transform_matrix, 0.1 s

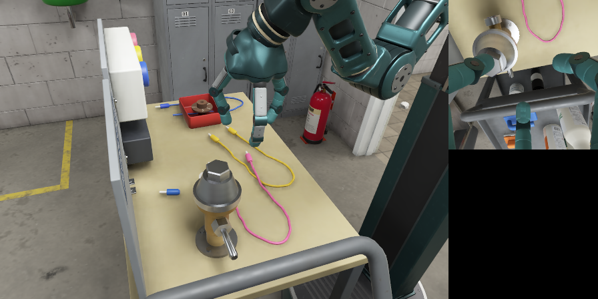R 548 34 283, 0 0 -100, -69 73 0, 70, tips 0 -43 152, 38 22 152, -37 22 153. Camera 781 454 583, -32 -73 -60, -92 39 3
matrix: -0.728 -0.685 0.000 0.548 -0.685 0.728 -0.001 0.034 0.001 0.000 -1.000 0.283; gripper: 0.070; thumb: 0.000 -0.043 0.152; index: 0.038 0.022 0.152; middle: -0.037 0.022 0.153

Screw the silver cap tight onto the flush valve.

done
